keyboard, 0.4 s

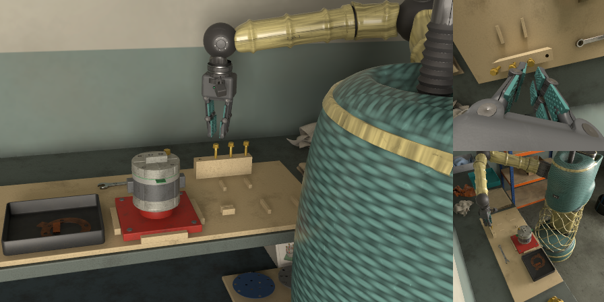R -5 503 1359, 0 100 0, -97 0 24, 19. Base. Camera 642, 1 38 92, 100 -3 0

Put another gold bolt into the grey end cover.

> f6
